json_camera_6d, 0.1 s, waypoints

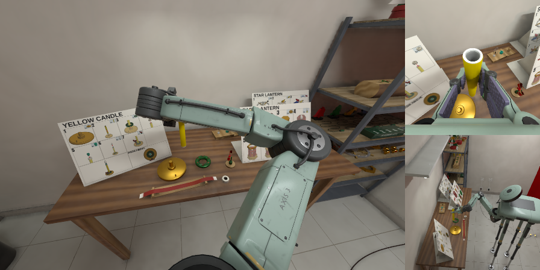R -93 -75 581, 14 0 99, 99 10 -14, 23. Base. Camera 1344, 0 -81 -59
{"arm": {"position": [-0.093, -0.075, 0.581], "rotation": [0.101, -0.995, -0.010, 0.985, 0.102, -0.138], "gripper": 0.023}, "base": [0.000, 0.000, 0.000]}

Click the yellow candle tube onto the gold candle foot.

{"arm": {"position": [-0.145, -0.040, 0.552], "rotation": [0.030, -1.000, -0.008, 0.999, 0.031, -0.044], "gripper": 0.000}, "base": [0.000, 0.000, 0.000]}
